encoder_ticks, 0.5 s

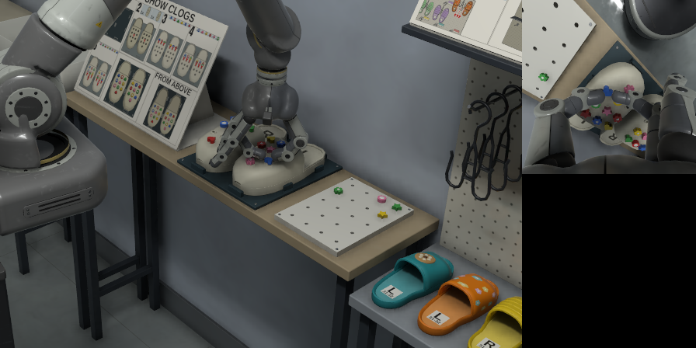R joints 16 36 24 111 -34 43 -127, 564 35 68, 0 0 -100, -75 66 0, 10, tips 0 -19 158, 30 105 172, 0 14 160, -30 100 174. Torso joints 774. Camera -350 -1234 941, 50 71 -50, 83 -56 4
2224,2463,2316,3315,1660,2534,603,10,0,-19,158,30,105,172,0,14,160,-30,100,174,774

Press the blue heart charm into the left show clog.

2219,2473,2311,3316,1649,2519,604,0,0,-10,153,30,109,169,0,2,154,-30,97,175,774
